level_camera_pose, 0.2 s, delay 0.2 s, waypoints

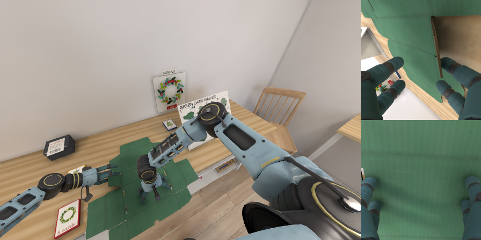R -126 646 233, 1 100 -2, -86 0 -51, 112, tips 19 -66 131, 19 66 131, -19 67 131, -19 -67 131. L -342 598 298, 56 63 54, -71 70 -7, 46, tips 18 32 131, 19 -30 131, -19 -30 131, -19 30 131. Base. Camera 1461, 0 64 77, 100 0 0
R469662308501600498414500449112t500500500i500500500m500500500r500500500 L414650324556563554429570493046t500500500i500500500m500500500r500500500 B500500500

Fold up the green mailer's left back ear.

R469663308501600498414500449112t501500500i500499500m500499501r500501501 L420645328545573552421560484044t500497500i500499501m500499501
